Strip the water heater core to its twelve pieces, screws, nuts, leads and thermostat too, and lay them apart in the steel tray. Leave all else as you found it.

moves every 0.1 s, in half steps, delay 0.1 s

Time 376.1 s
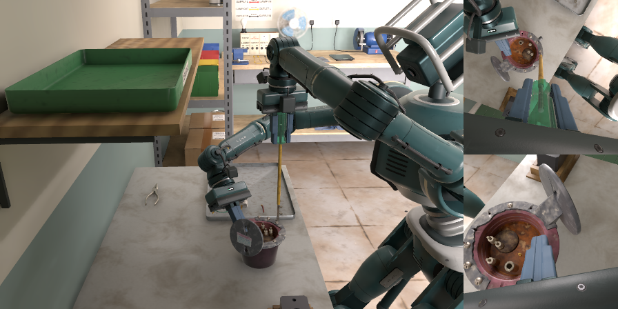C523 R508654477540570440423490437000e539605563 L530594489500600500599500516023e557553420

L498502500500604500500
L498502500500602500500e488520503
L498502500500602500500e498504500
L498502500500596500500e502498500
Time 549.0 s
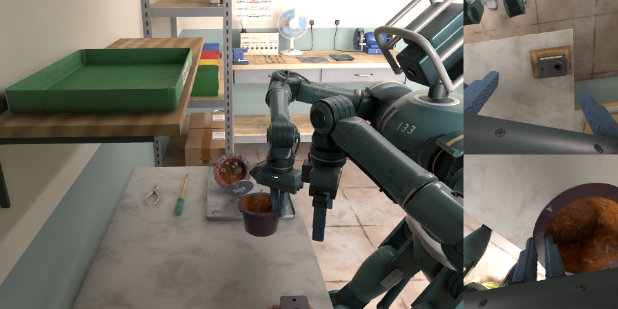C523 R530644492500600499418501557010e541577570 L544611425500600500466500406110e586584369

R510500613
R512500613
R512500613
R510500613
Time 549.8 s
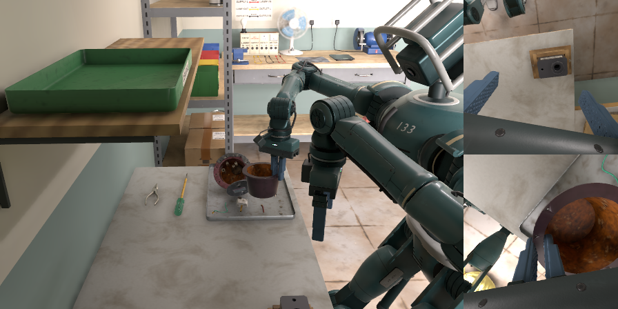C523 R535643539500600499417501556010e564580609 L544611425500600500466500406110e586584369

R510500613
R509498611
R509498611
R507500612500500502500
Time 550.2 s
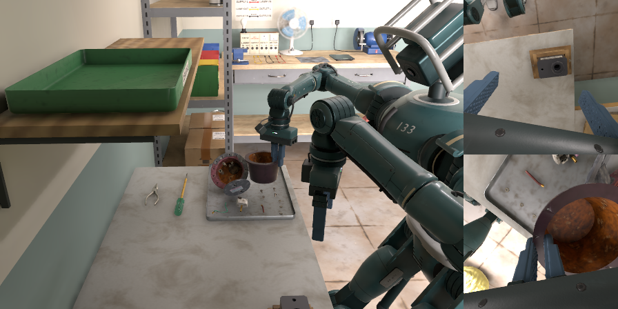C523 R537643567501600499417501556010e590587625 L544611425500600500466500406110e586584369

R507504612
R508510607
R508524591
R505540569
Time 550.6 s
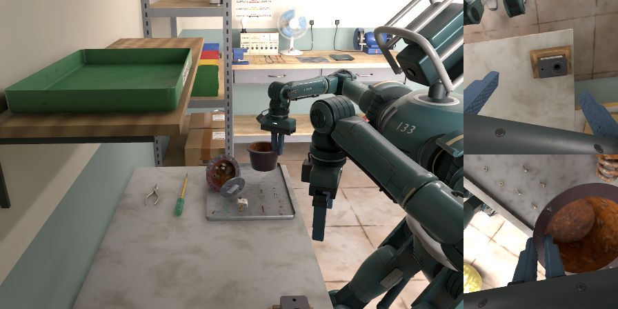C523 R539644589500600499417501556010e604593629 L544611425500600500467500406110e586584369

R502550541
R500550518
R499540504
R498526500
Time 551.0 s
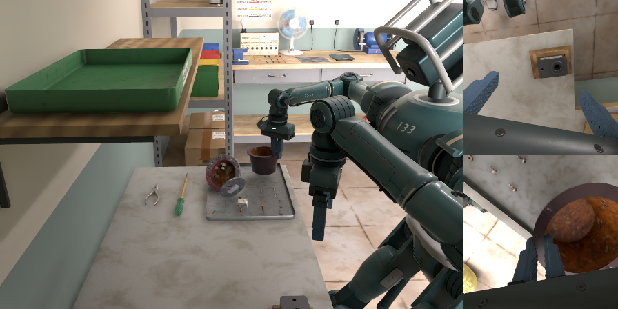C523 R540655599500600499417501556010e609595629 L544611425500600500467500406110e586584369

R500512500
hold
hold
hold
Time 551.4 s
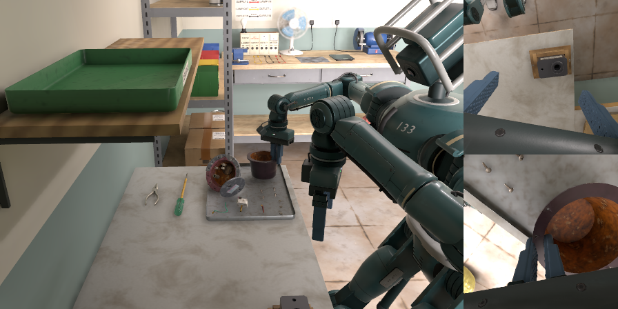C523 R540658599500600499417501556010e609595629 L544611425500600500466500406110e586584369

hold
R500500500
R500504500
R500506500
R498508499
R500498500
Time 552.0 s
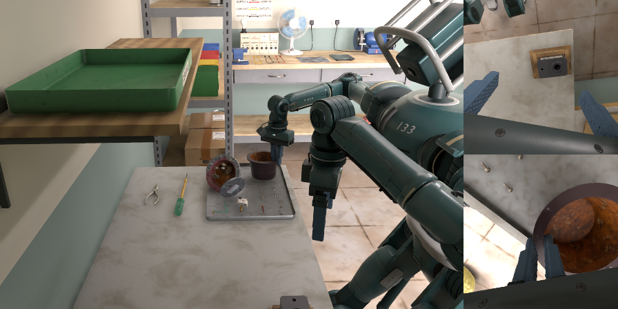C523 R540659599500600500417500556010e609595629 L544611425500600500466500406110e586584369

hold
hold
hold
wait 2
R500500500500500500521
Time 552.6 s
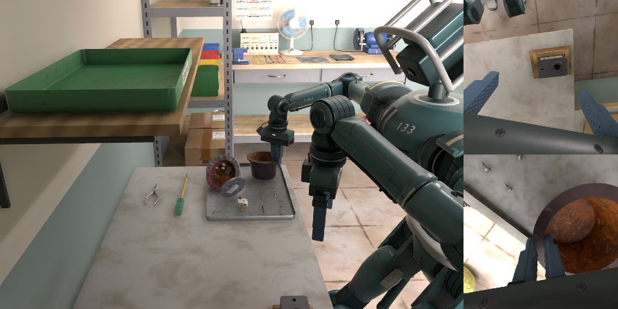C523 R540659599500600499417501556010e609595629 L544611425500600500467500406110e586584369

hold
hold
hold
hold
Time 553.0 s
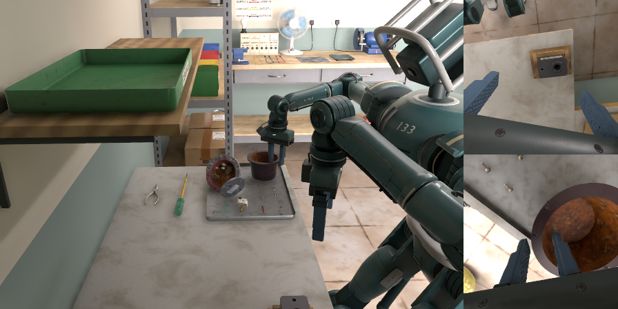C523 R540659599500600499417501556031e609595629 L544611425500600500467500406110e586584369

hold
R500484500
R500464500502502501500
R502442500
R504428499
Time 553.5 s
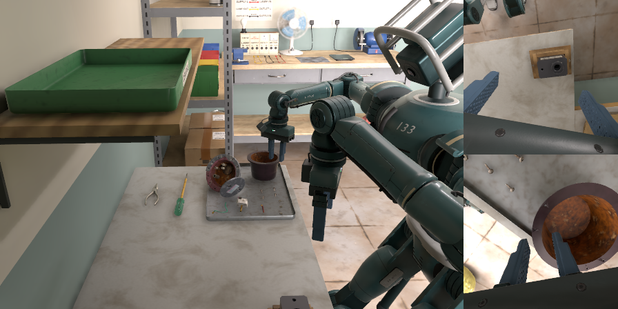C523 R540652599499600500418499557031e610595629 L544611425500600500467500406110e586584369

R512418499
R519412501
R525412500
R529416499
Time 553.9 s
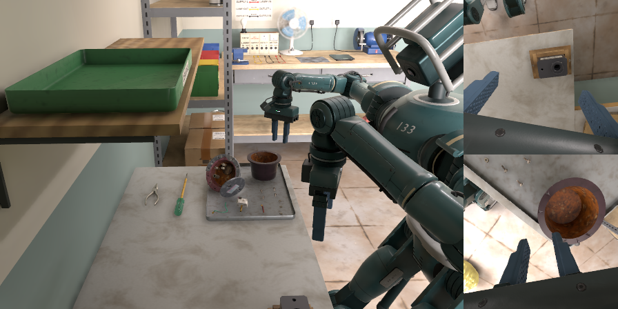C523 R543635599499600500418499557031e611594629 L544611425500600500467500406110e586584369

R529426501
R525436502
R518454500
R510472500
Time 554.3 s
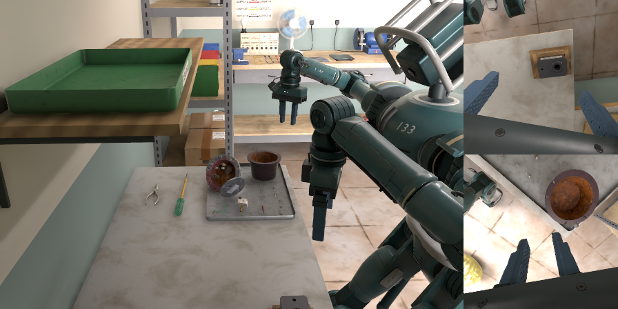C523 R549618599499600500418499557031e612594629 L544611425500600500467500406110e586584369

R508480500
R508480500e498492499
R506482500502500500500
R506484500
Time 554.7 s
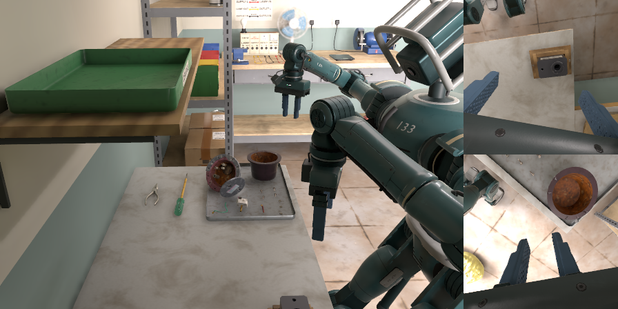C523 R551614599500600500418499557031e611593629 L544611425500600500467500406110e586584369

R504486501
R502492500
hold
hold
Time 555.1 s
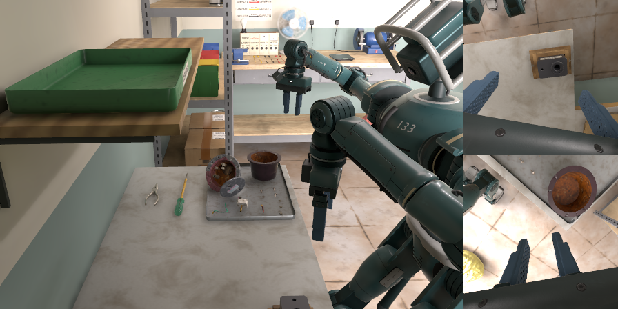C523 R552612599500600501418499557031e612591629 L544611425500600500467500406110e586584369

hold
hold
hold
hold
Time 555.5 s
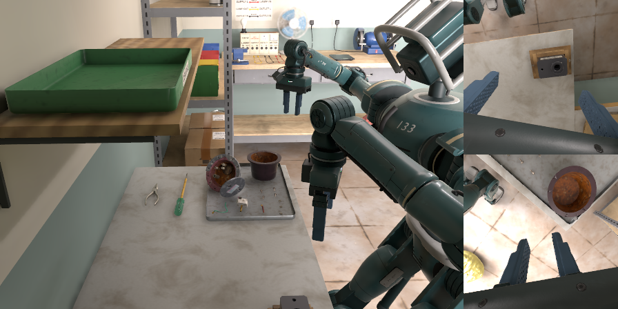C523 R552612599500600501418499557031e612591629 L544611425500600500467500406110e586584369

hold
hold
hold
hold
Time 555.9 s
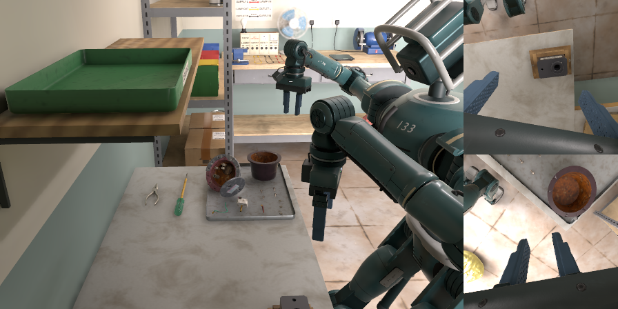C523 R551612599500600501418499557031e612591629 L544611425500600500467500406110e586584369

done
